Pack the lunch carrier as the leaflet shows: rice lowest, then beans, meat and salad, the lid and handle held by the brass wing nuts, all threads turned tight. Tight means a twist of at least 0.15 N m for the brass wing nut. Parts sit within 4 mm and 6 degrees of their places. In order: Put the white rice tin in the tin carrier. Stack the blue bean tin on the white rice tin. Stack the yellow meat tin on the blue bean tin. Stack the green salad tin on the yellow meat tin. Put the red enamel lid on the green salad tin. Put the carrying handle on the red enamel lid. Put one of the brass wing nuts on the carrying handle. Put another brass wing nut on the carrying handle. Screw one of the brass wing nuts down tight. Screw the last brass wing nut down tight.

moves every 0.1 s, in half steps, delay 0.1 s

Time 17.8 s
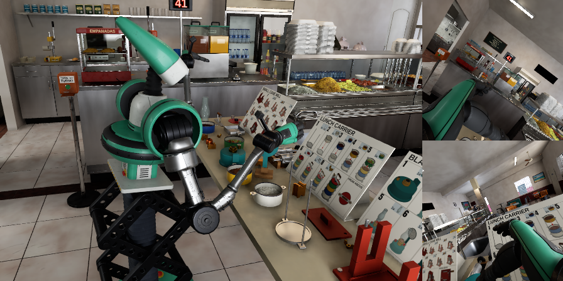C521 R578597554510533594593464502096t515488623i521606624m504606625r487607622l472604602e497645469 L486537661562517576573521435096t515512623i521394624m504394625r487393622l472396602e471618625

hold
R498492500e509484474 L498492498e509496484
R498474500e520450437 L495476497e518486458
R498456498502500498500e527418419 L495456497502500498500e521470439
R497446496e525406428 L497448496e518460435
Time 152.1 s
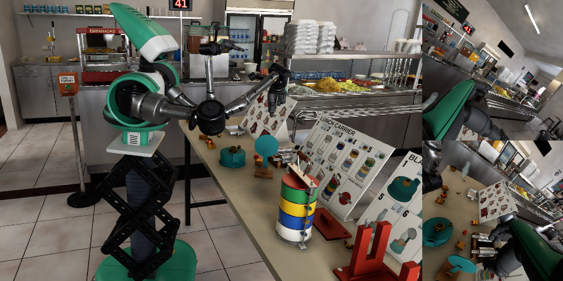C521 R568584580501600509517491598040t515519624i524574626m506574625r490540566l479539559e505570506 L534524673592517536533521408096t515512623i521394624m504394625r487393622l472396602e498607627

B501507579
B501508583
B501508585
B501508586
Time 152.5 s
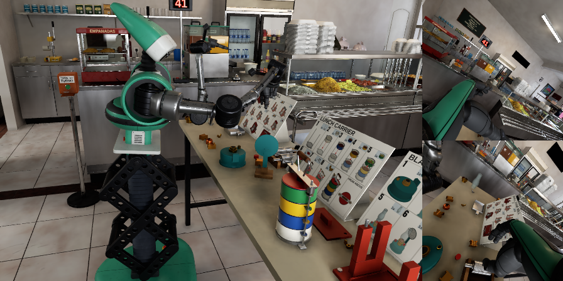C521 R566584614499600508495492600040t515519624i524574626m506574625r490540566l479539559e520570528 L511524697581517556552521417096t515512623i521394624m504394625r487393622l472396602e486607644

B500508585
B500508584
B500508581
B501507578
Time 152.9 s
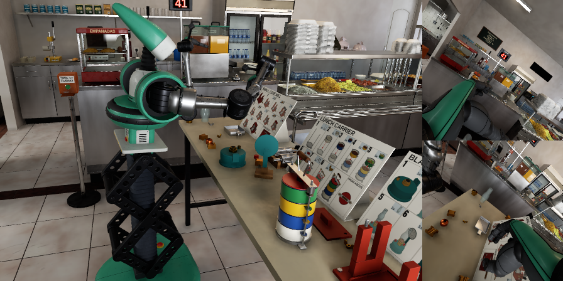C521 R554584650497600508471492595040t515519624i524574626m506574625r490540566l479539559e531570555 L481524717565517574571521433096t515512623i521394624m504394625r487393622l472396602e470607659

B501507572
B501506566
B501506559
B501505552
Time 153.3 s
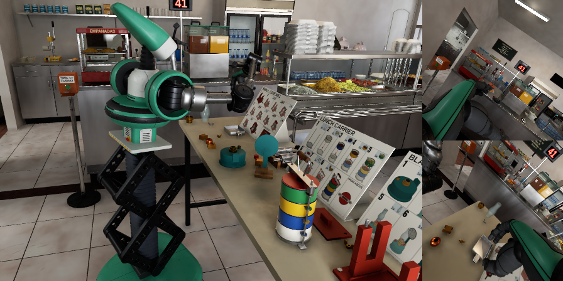C521 R537584677496600507452492587040t515519624i524574626m506574625r490540566l479539559e534570580 L452524728548517586583521449096t515512623i521394624m504394625r487393622l472396602e453607669

B500504543
B500503534
B500502524
B500501514
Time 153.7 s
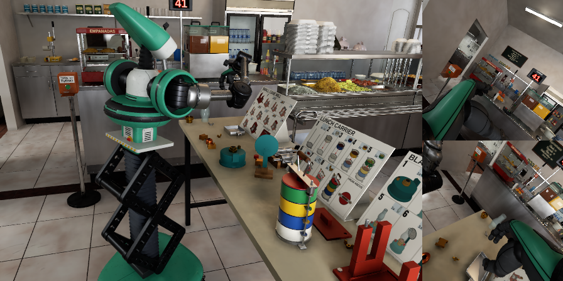C521 R524584692495600507441492580040t515519624i524574626m506574625r490540566l479539559e534570595 L433524731537517591589521460096t515512623i521394624m504394625r487393622l472396602e442607673

hold
hold
hold
hold
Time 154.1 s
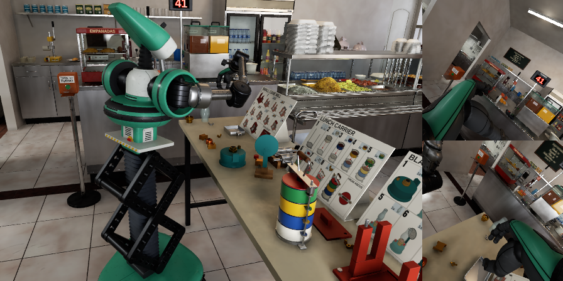C521 R521584695495600507439492579040t515519624i524574626m506574625r490540566l479539559e534570598 L429524731535517592590521462096t515512623i521394624m504394625r487393622l472396602e440607673

hold
Ri500501500
Rt500494501i499508501m499493497
Rt500484501i496519501m499478483
Rt500474500i493526499m499470462
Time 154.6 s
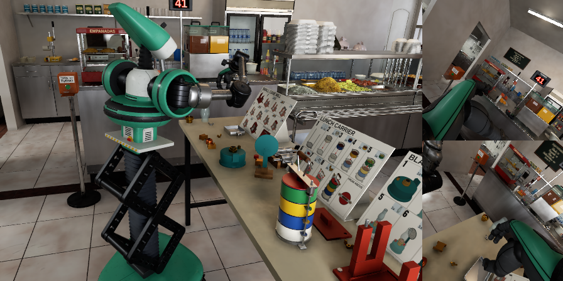C521 R521584695495600507439492579041t514518625i523576626m506573625r490540566l479539559e534570598 L429524731535517592590521462096t515512623i521394624m504394625r487393622l472396602e440607673

Rt501475498i495522497m500479461
Rt501483497i497513497m500492470
Ri498506498m501499485
Rm501499492
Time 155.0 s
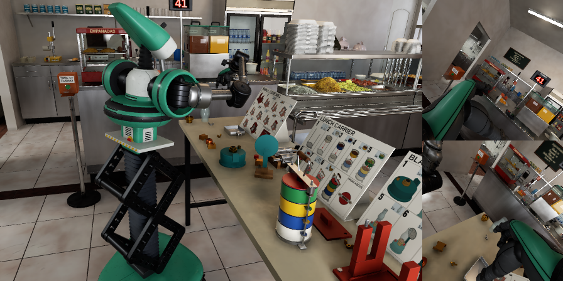C521 R521584694495600507439492579068t515490624i517604624m505544582r490540566l479539559e534570598 L429524731535517592590521462096t515512623i521394624m504394625r487393622l472396602e440607673

hold
Ri499500500m500500499
hold
hold
R500502500t500502501i500496502
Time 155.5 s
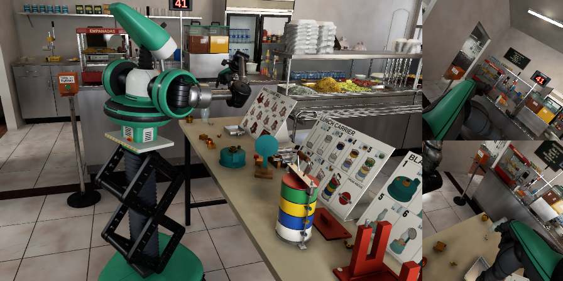C521 R521584694495600507439492579072t515488623i515606624m506544575r490540566l479539559e534570598 L429524731535517592590521462096t515512623i521394624m504394625r487393622l472396602e440607673

R500516500t500512502i500489502
R498534500t500517502i500489502
R496556501504500499500i500490500
R494574503507500497500t500509499
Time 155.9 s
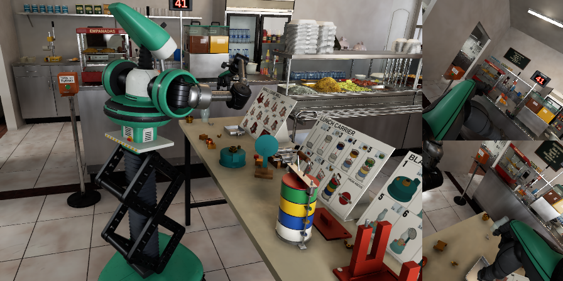C521 R521589695495600507439491579052t515501625i515592627m506544575r490540566l479539559e534572597 L429524731535517592590521462096t515512623i521394624m504394625r487393622l472396602e440607673

R492594502515500493500t500509499
R492606502521500492500t500511500i500495499
R494616499t500512500i500489500e498564460
R498616500504498499500t500511500i500489500e490550480
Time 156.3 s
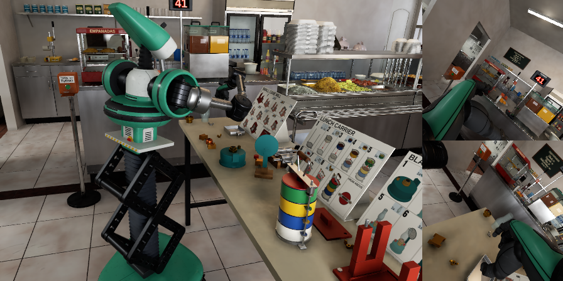C521 R520609695499598518438485577038t515513624i515587626m506544575r490540566l479539559e535584591 L429524731535517592590521462096t515512623i521394624m504394625r487393622l472396602e440607673

R498614502491498504500t500509500i500489500e482536503
R499612504483500507500t500508500i500488500e477528521
R499598504485500507500t500508500i500488500
R500582502491500504500t500500499i500497499
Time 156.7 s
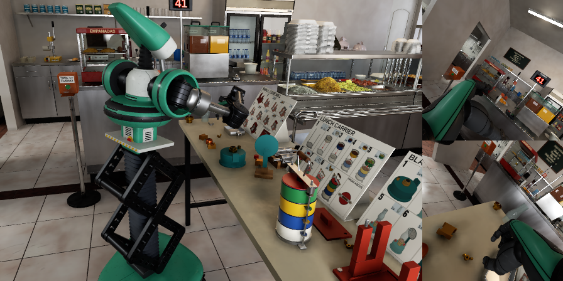C521 R519632696496599511438489578019t515524625i515572626m506544575r490540566l479539559e531593590 L429524731535517592590521462096t515512623i521394624m504394625r487393622l472396602e440607673

R502560500494500501500t500506498i500493498m500500498r500500498l500500499
R500542498t500502500i500496500m500500499r500501500l500500501
R500522500t500502500i500497500r500501500l500500501
Rt500504499i500495499m500500498r500500499l500500499
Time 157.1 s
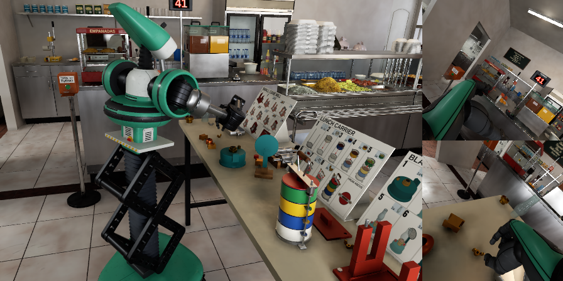C521 R519643695494600507438491578011t515529623i516566625m506544573r490540565l479539559e528596593 L430524731535517592590521462096t515512623i521394624m504394625r487393622l472396602e440607674

Rt500500501i500499500m500500501r500499500l501500500
Rt500501500i500499500m500500501
R500500498t500504499i500496499m500500499r500500499l500500499
R500512498500494500500t500501500i499500500m500500501r500500501l500500501
R500526498500490500500t500504499i500497499m500500499r500501499l500500499
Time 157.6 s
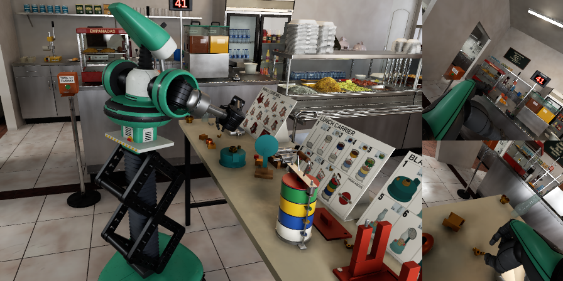C521 R519644696495600507438491578007t515531624i516563625m506543573r490540565l479539559e528597593 L429524731535517592590521462096t515512623i521394624m504394625r487393622l472396602e440607674

R500530498500490500500t500498501i500502501m500500502r500500501l500500501
R500528498500494500500t500497501i500502501
R500524498500496500500
R500522500
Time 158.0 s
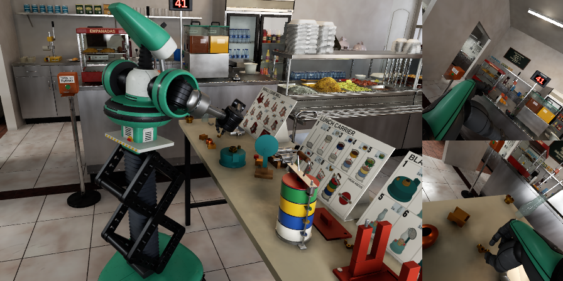C521 R519650695494600507434491574007t515531624i516563625m506543574r490540566l478539559e526598595 L429524731535517592590521462096t515512623i521394624m504394625r487393622l472396602e440607674

R500512500
R500504500
hold
Rt500503500i500497500
Rt500505500i500495500
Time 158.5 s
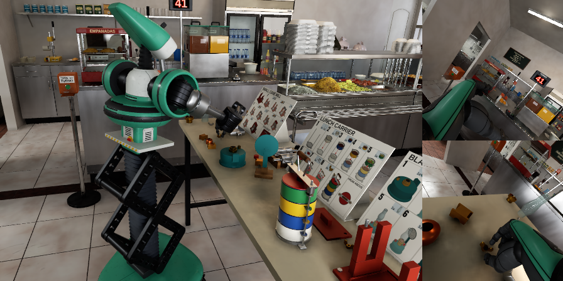C521 R519653695494600507433491574009t515529624i516564625m506543574r490540566l478539559e525599595 L429524731535517592590521462096t515512623i521394624m504394625r487393622l472396602e440607674

Rt500505500i500495500
Rt500505500i501495500
Rt500504500i501495500
Rt500504500i501495500
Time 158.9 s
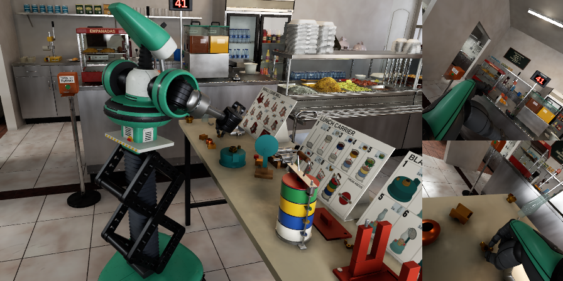C521 R519653695494600507433491574001t515535624i516558626m506543574r490540566l478539559e525599595 L429524731535517592590521462096t515512623i521394624m504394625r487393622l472396602e440607674

Rt499504500i500495500
Rt499505500i500495500
Rt500501499i500498499
Rt501505498i501494497m500500498r500500499l501500499
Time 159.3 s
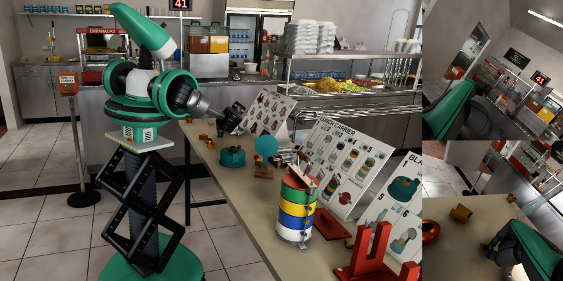C521 R519653695494600507433491574000t515538625i516555626m506543574r490540566l478539559e525599595 L429524731535517592590521462096t515512623i521394624m504394625r487393622l472396602e440607674

Rt501506497i501493497m500500497r500500497l501500497
Rt501507498m500500497
Rm500500497r500500497
Rt501504499i501496499m500500497r500500497l500500498
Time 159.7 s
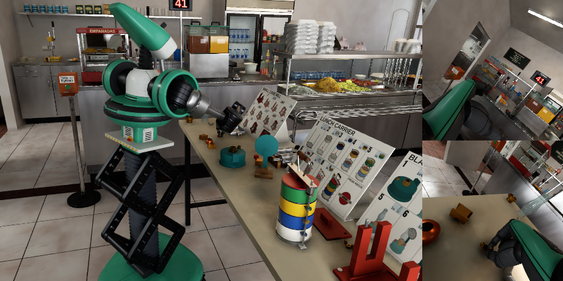C521 R519653695494600507433491574000t515539624i516554625m506543571r490540563l479539557e525599595 L429524731535517592590521462096t515512623i521394624m504394625r487393622l472396602e440607674

Rm500500497r500501498
R500496500l500501498
R500482500l500501499
R500466500
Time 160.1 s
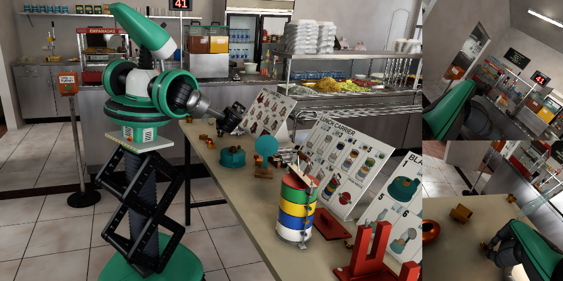C521 R519653695494600507433491574000t515538624i517554626m506543568r490541561l479540555e525599595 L429524731535517592590521462096t515512623i521394624m504394625r487393622l472396602e440607674

R502454498
R503446495
R512432488500504502500e524476479
R520418476503510504500
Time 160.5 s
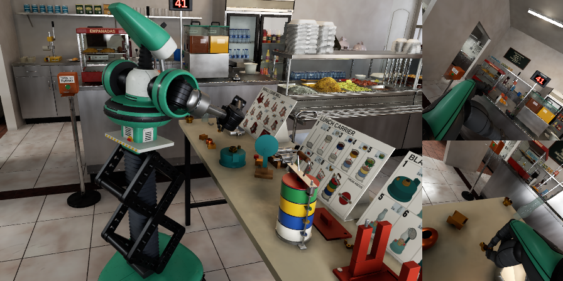C521 R520643695494600507433491574000t515538624i517554626m506543568r490541561l479540555e527597594 L429524731535517592590521462096t515512623i521394624m504394625r487393622l472396602e440607674

R532408463505520505500
R536408456507526507500
R543408449512532508500
R545410447512536508500t500505498i500495498
